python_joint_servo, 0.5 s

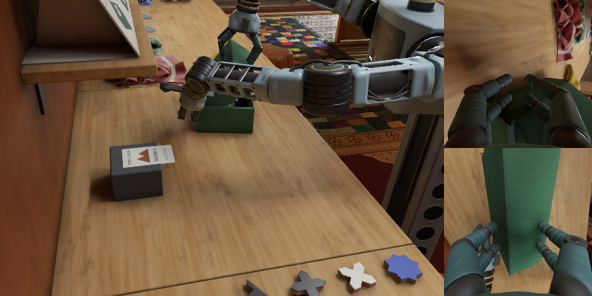R joints 104 28 -86 93 95 -97 -115, 495 -76 993, 15 0 -99, -99 0 -15, 60, tips 19 -38 131, 19 38 130, -19 39 131, -19 -38 131. L joints 88 19 -99 60 -56 46 -64, 632 -20 865, 21 -66 -72, -8 -74 66, 19, tips 19 18 131, 19 -17 130, -19 -18 131, -19 18 131. Torso joints 597. Base. Camera 564 1040 1396, -3 -85 -53, -100 1 3
right.servo_j([1.820, 0.487, -1.493, 1.622, 1.662, -1.690, -2.001])
right.gripper.move(0.060)
right.move_thumb(0.019, -0.038, 0.131)
right.move_index(0.019, 0.038, 0.130)
right.move_middle(-0.019, 0.039, 0.131)
right.move_ring(-0.019, -0.038, 0.131)
left.servo_j([1.532, 0.334, -1.724, 1.043, -0.981, 0.797, -1.122])
left.gripper.move(0.019)
left.move_thumb(0.019, 0.018, 0.131)
left.move_index(0.019, -0.017, 0.130)
left.move_middle(-0.019, -0.018, 0.131)
left.move_ring(-0.019, 0.018, 0.131)
torso.move(0.597)
base.move(0.000, 0.000, 0.000)

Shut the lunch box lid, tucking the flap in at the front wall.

right.servo_j([1.761, 0.523, -1.538, 1.703, 1.541, -1.592, -1.957])
right.gripper.move(0.058)
right.move_thumb(0.019, -0.039, 0.131)
right.move_index(0.019, 0.036, 0.131)
left.servo_j([1.532, 0.333, -1.725, 1.043, -0.982, 0.796, -1.119])
left.move_index(0.019, -0.018, 0.130)
left.move_ring(-0.019, 0.018, 0.130)
